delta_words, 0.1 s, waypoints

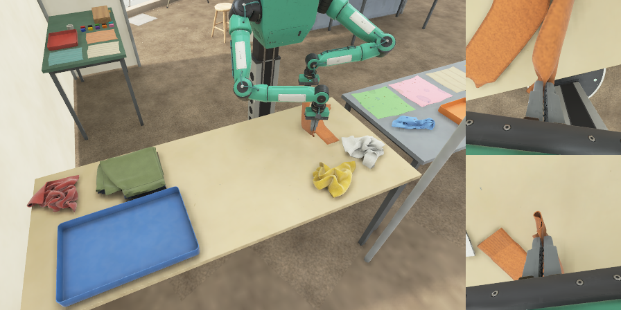R 402 970 1136, 0 100 0, -100 0 6, 3. L 421 970 1455, 0 100 0, -100 0 5, 3. Base. Camera 1870, -1 72 70, 100 2 0

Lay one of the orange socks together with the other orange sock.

R right 30 up 17 away 40 cw 2 close 3 L right 40 up 18 away 39 cw 2 close 2 B500500500
